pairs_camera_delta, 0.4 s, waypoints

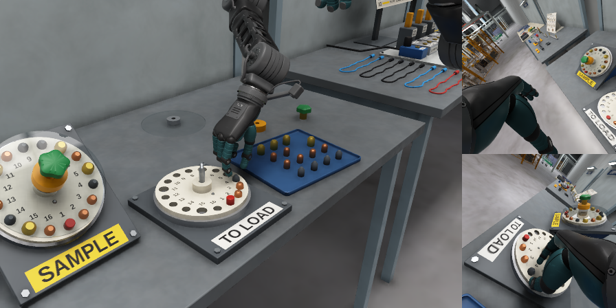R 11 27 886, -1 88 47, -69 33 -65, 17, tips 15 24 124, 15 69 125, 6 43 73, -10 40 66. L 156 -210 554, -1 88 47, 68 -34 65, 96, tips 15 12 123, 21 -106 124, 4 -106 125, -13 -107 122. Base. Camera 507, 1 -88 -47

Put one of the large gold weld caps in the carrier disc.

R: position x=+30 y=-69 z=+134 rotation rx=+0.1 ry=-24.7 rz=-12.6 grip=-1 thumb thumb_x=+0 thumb_y=-1 thumb_z=+0 index index_x=+1 index_y=+0 index_z=+0 middle middle_x=+0 middle_y=+0 middle_z=+1 ring ring_x=+0 ring_y=+0 ring_z=+0 | L: position x=+0 y=+0 z=+0
